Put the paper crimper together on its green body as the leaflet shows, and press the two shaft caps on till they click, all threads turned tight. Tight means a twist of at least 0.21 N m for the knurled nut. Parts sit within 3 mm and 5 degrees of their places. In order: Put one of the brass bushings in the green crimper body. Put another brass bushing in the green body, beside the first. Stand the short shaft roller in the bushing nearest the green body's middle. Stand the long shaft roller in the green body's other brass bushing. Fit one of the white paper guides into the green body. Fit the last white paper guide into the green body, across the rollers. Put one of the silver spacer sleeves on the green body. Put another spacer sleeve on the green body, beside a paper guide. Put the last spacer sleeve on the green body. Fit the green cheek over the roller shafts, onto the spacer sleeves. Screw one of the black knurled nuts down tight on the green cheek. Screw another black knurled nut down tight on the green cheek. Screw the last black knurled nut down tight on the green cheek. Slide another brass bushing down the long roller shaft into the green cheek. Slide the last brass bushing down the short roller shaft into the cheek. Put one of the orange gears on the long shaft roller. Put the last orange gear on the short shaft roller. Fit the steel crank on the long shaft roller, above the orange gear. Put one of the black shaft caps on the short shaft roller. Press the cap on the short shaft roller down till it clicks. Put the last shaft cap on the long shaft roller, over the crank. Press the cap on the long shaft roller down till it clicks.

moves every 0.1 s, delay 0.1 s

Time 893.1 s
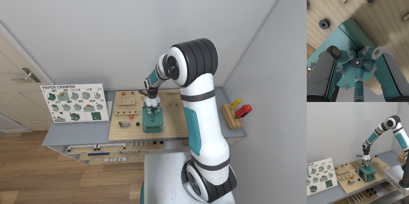C554 R502691371500600494600499494022t500481646i516491645m513512646r491517646l481496646e527550314

R501498498499501500500i485514489m479488487
Rt500509496i491506495m490492494r505487494l514501493
Rt500501500i499500500m499499500r501499500l501501500
Rt500499500i500499500m501500500r500501500l499500500
hold
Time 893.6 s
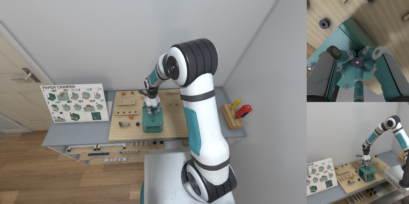C554 R502691371500600494600499494023t500480646i517491645m514513646r491518647l480496647e527550314

R501499499t500500499i500500499m499501499r499500499l499500499
Rt500499499i500500499m499501499r499500499
Rt500496499i503500499m501504499r497503499l496499499
Ri504500500l497499500
Rt500498500r498502500
Rm501503501r498502501l498498501
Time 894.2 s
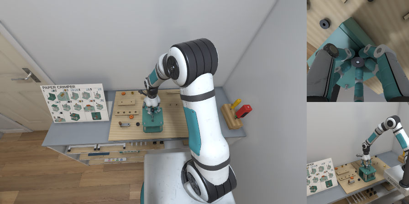C554 R502690371500600493600499494031t500476645i520490645m516516645r489521646l477495646e527550314

Rt500499501i502501501m500503501r497500501
R501498499i503501501m500503501l499498500
R502493500i503501501m499503501
R504485501500498500500i502501501r499500500l500499500
R512482508501493500500
R528485521501484501500t500499500r499500500
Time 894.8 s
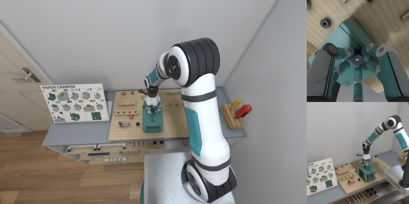C554 R502688371500600493600499495036t500474646i525491646m516521647r485521647l475493646e528548313

R541492533501477502500
R548499539501473502500
R549503540501472501500
R548505539501471501500
R548506539501471501500
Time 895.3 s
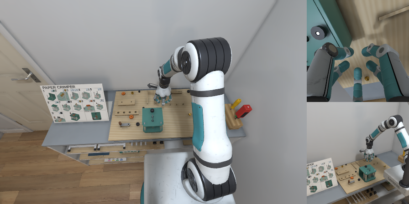C554 R523685388500600495594502535037t500473646i525492647m515521647r485521647l475492647e537551319

R548507539502471501500
R548508539502472501500
R548509538502472501500
R548510538502472500500
R548511538502472500500
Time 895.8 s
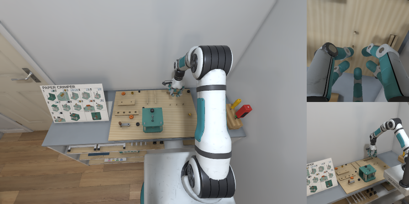C554 R548689410499600497562503578037t500473646i525492647m515521647r484521647l475492647e548563331

R547513539502472500500
R547515538502472500500
R545516536502473500500
R541518533502476500500
R534519528502480500500
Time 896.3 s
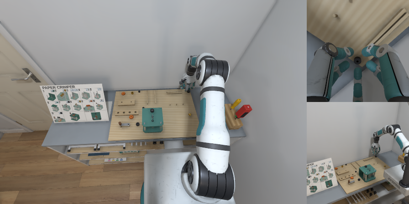C554 R576698432500600499511501599037t500473646i525492647m515521647r484521647l475492647e562591344

R521521517501487500500
R509519508501493499500
R503510502
hold
hold
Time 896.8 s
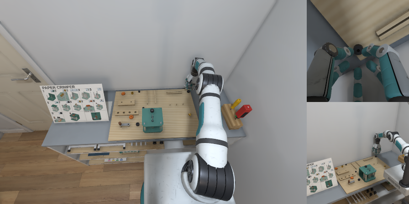C554 R584707439500600500493500600037t500473646i525492647m515521647r484521647l475492647e565604347

hold
hold
hold
R499500499
hold
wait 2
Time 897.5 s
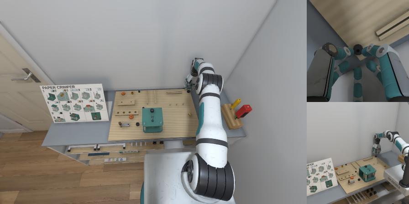C554 R584707439500600500494500600037t500473646i525492647m515521647r484521647l475492647e565604347

R500509499
R500520498
R500526498500500501500
R500523499
R500514499
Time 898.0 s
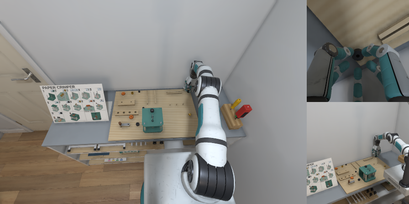C554 R583714439500600500494500600037t500473646i525492647m515521647r484521647l475492647e565610347

R500504499
hold
hold
Rt500502501i497501500m498497500r502497500l503501500
Rt500506501i495502500m497496500r503496500l505501500
Rt500507500i495502500m497495500r503496500
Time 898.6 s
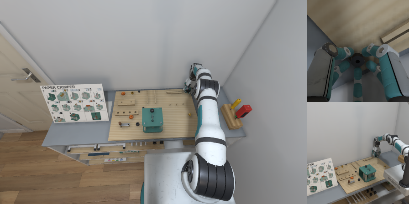C554 R583718439500600500494500600036t500474646i525492647m515521647r485521647l475492647e565613348

Rt500506500i495502500m497495500r503496500l505501500
Rt500505500i495502500m497496500r503496500l505502500
Rt500503498i496501498m497496497r503496498l504501498
Rt500508495i489504493m492490493r507490493l510503494
Rt500511493i485505490m490487490r509487490l514505491
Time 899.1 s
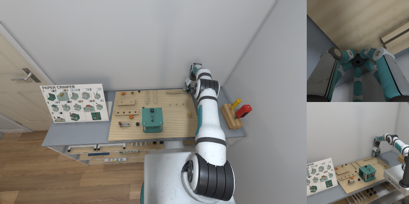C554 R583718439500600500494500600024t500480647i519494647m512516647r488516647l481494647e565613348

Rt500511494m491487491r509488491l514505492
Rt500511494m491487491r509488492l514505492
hold
hold
R499489497500499500500
R497479495500496500500
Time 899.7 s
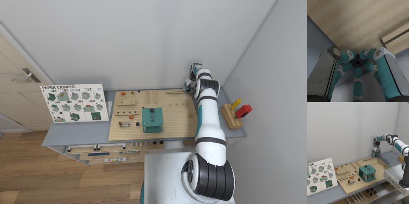C554 R583718439500600500494500600022t500481646i518494646m511515646r488516646l482494646e565613348

R491475486501488500500t500512494i485505492m490486491r510487491l516505491
R484478476500481500500t500511494i486504492m491487492r509487492l515505492
R479477470500475500500t500512494i485505492m491486491r510487491l515505491
R475478464500469500500t500513492i483505490m489484489r511485489l517506489
R471478459500465500500t500515491i480506488m488482487r513483487l520507487
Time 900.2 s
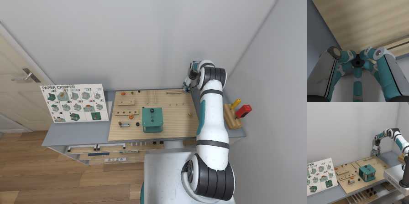C554 R576706429500600501462499593022t500481646i518494646m511515646r489516646l482494646e561585342

R468479455499461499500t500516491i479507487m487482486r513482487l521507487
R467480453499459499500
R467481452499458500500r512482487
R466481451499458500500
R466482451499458500500
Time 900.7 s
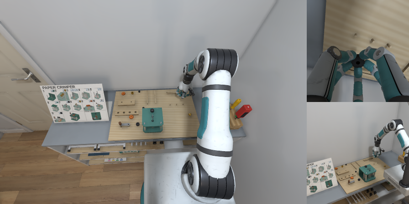C554 R560696407500600501413500549022t500481646i518494646m511515646r489516645l482494645e554564332

R466482452499458500500
R466483452499458500500
R466484451499457500500
R466486451499457500500
R466486451499457500500
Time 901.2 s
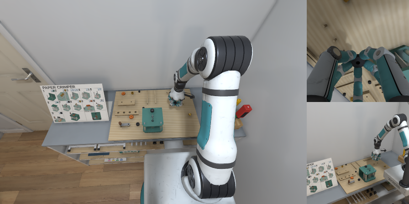C554 R539686379501600501407501464022t500481646i518494646m511515646r489516645l482494645e543544311

R466487451499457500500
R466489451499457501500
R467493452499458501500
R471497457499462500500
R480506470499474500500
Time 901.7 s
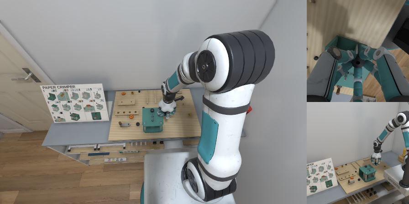C554 R521681354501600501460501408022t500481646i518494646m511515646r489516645l482494645e538536294

R490513485499487501500
R497511495499495501500t500513493i483506490m488485489r509484490l517505490
Rt500511495i486505493m490488492r507487493l514504493
Rt500511494i486505492
Rm491487492r508487492l514505492
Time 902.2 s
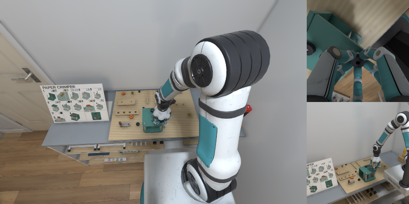C554 R516685347500600500478500402022t500481646i518494646m511515646r488515646l482493646e536537296

Rr509487492
hold
R502499500
hold
hold
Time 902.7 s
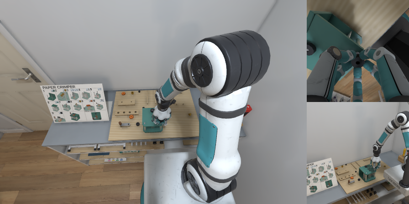C554 R517685348500600500478500402022t500481646i518494646m511516646r488515646l482494646e536537296

hold
R501500499
R501501499
R501502499
R501503499i486503493m492486492
R501504499
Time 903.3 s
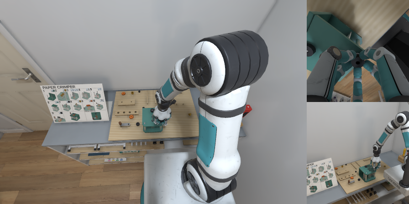C554 R517686348500600500478500402022t500481646i518494646m511516646r488515646l482494646e535537297

R501505499
R501505499
R501505500
R501503500
R501501499
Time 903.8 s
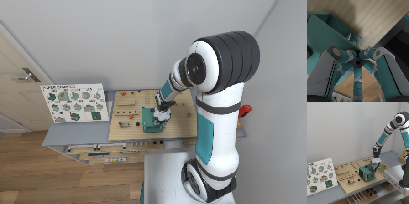C554 R517689348500600500478500402022t500481646i518494646m512515646r488516646l482494646e535538299

Rt500513493i484505491m489485490r510485490l516506491
Rt500511494i486505492m491487492r509487492l514505492
Rt500513493i484505490m489485490r510485490l517505490
R502500499501513502500t500512493i485505491m490486490l515505491
R502500499501536506500t500511494i486504492m491487491r508487491l514505492
R502500499500551507500t500512494i485505492m490486491r509486491l515505491
R502499499499554504500t500514492i483506490m489485489r510484489l518506489
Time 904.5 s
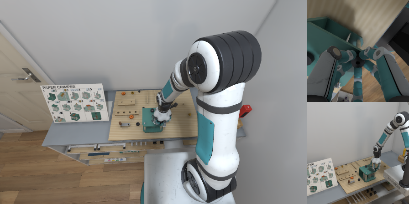C554 R517689348495600501446498416022t500481646i518494645m511515646r489516646l481494646e536538299

R501499499497554502500t500516491i480507488m487482487r512481487l521506487
R500500499497553502500
R500499499497553502500r512481486
R500499500497553501500l521507487
R500499500496552501500
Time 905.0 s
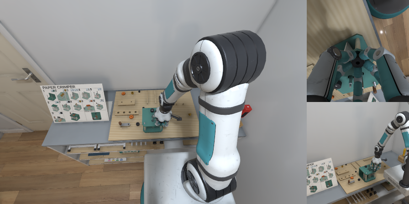C554 R516689348493600502401494490022t500481646i517494645m511515646r489516646l482494645e536538299

R500499500496552502500
R500499500497553502500
R500499500497553502500
R500499500497553502500
R500499500497553502500
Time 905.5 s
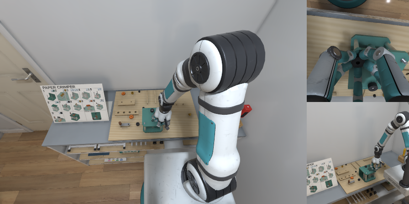C554 R516690348494600502437494577022t500481646i518494646m511515646r489516646l482494645e536538299

R500499500497553502500
R500499501497553502500
R500499501496553502500
R500499501496552502500
R501499501497552502500m486482487r511481488l520507488
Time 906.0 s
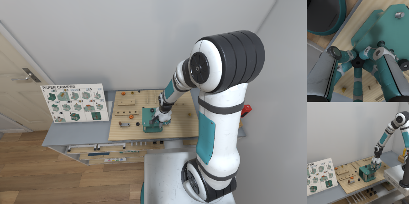C554 R516690348494600502539501592022t500481646i518494646m512515646r489515645l482494645e536538299

R501499501497553501500
R501499501497553501500
R501499501497553502500
R501499500497553502500
R501499500497553502500
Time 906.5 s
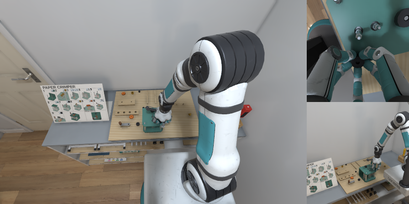C554 R517690348494600502596506528022t500481646i518493646m511514646r489515645l482494645e536538299

R501499500497553501500
R501499500497553501500
R501499500497553502500
R501499500497553502500
R501500500497548502500t500517490m487483488r511482488l521506487
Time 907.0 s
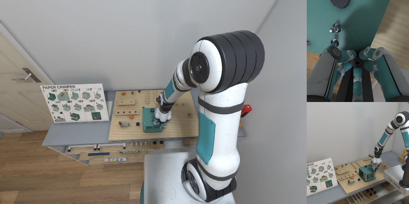C554 R517690348493600502569506428022t500481646i517494646m511515646r488515645l481494646e536538299

R501500500499529501500
hold
R501499500
hold
Rt500512493i486505492m491488492r509487492l516505491
R500499500500499501500t500504498i496502498m497496498r503496498l505502498
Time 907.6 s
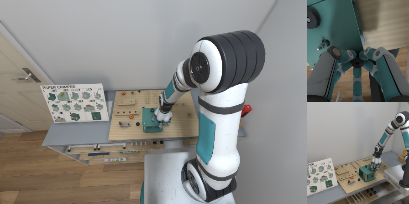C554 R517690348494600502539505408022t500481646i517494646m510515646r488515646l481493646e536538299

R500497500500497500500t500499500i501500500m501500500r500501500l499500500
R500495500501493500500
R500492500501485500500t500499500m500500499r500500499
R501490499502469500500i500499499m500500499r500500499l499500499
R501491499503454500500t500497500i502499499m501501499r498502499l497499500
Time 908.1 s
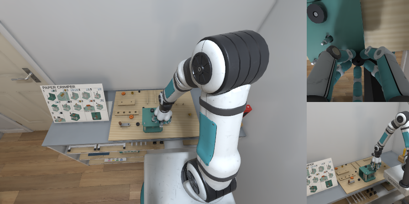C554 R516687348494600502554505416026t500479646i519494646m512517646r487517646l480493646e536537298

R502495498504448499500t500496500i505498500m503504500r497503500l496499500
R502497499504448499500t500496500r498504501l496499501
R501499499503448499500t500497500i504499501m503503501
R501499499503448499500
R501499499504448499500l499500500
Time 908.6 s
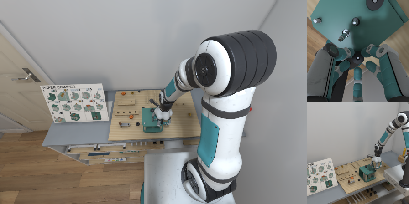C554 R516686348493600502600507497035t500474646i524492646m515521646r485520646l476492646e537536296

R501499499504448499500
R501499499503448499500
R501500499503448499500
R501500500504449499500
R501499499504449499500
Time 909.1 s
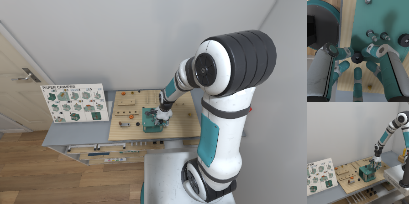C554 R516686348493600502551501586036t500474646i525492646m515521646r485521646l475492646e537536296

R501499499503448499500
R501499499503448499500
R501499499504448499500
R501499499504448499500
R501499499504448499500
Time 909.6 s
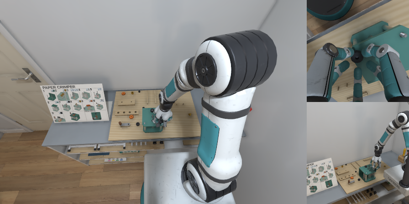C554 R516686348493600502458495591036t500474646i525492646m515521646r485521646l475492646e537536295

R501499499503448499500
R501499499503449499500
R501500500504449499500
R501500500504448499500
R501499499504448499500
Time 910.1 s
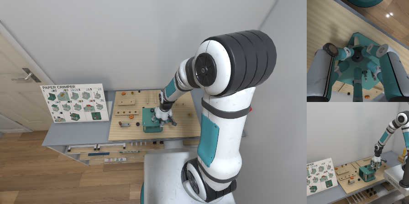C554 R516686348493600502404493526036t500474646i525492646m515521646r485521646l475492646e537536296

R501499499504448499500
R501500499504448499500
R501503499504449499500
R501506499504449499500
R501507499503448499500
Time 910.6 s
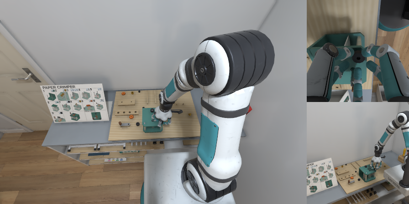C554 R516687348493600502424496435036t500474646i525492646m515521646r485521646l475492646e537537296

R501506499503448499500
R502504499503462499500
R502501499502483500500
R501500499501496500500
hold
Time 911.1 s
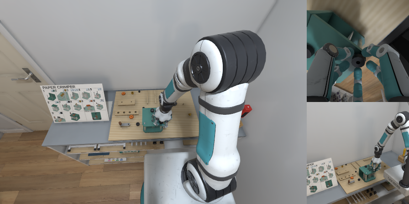C554 R517689348493600502478500402036t500474646i525492646m515521646r485521646l475492646e536538299

hold
R501499499500502500500t500503500i497501500m498497500r502498500l503501500
R501499499500505500500t500504500i496501500m497496500r502497500l504502500
R501499499499508500500t500504500r503497500l504502500
R501499499499512501500t500504500i496501500m497496500r503496500l505502500
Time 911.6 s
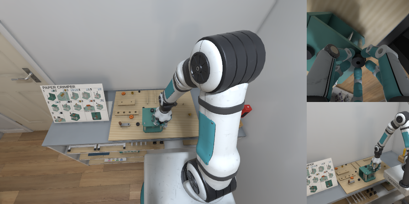C554 R516689348494600502473501404030t500477646i522493646m514519647r486519646l478493647e536538299

R501499499499524501500t500504500i496501500m497496500l505501500
R501499499497540501500t500504500i496501500m499500500r502496500
R501499499496550501500t500502498i496502498m496496497r502495497l505501497
R501499500496553501500t500509495i488505493m490488492r508488492l513504492
R501499499497553501500t500515491i480508486m486481486r512482486l521507486
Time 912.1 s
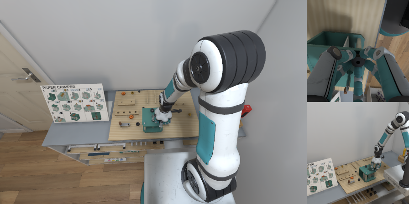C554 R516689348493600502421496439025t500480646i519493647m512516647r489517647l481494647e536538299

R501499499497553501500t500516491i478508486m485481485r513481486l522507486
R501498499497552501500
R500498500497551501500t500514492i480508487
R500498500497551502500r511480487
R501498500496553502500
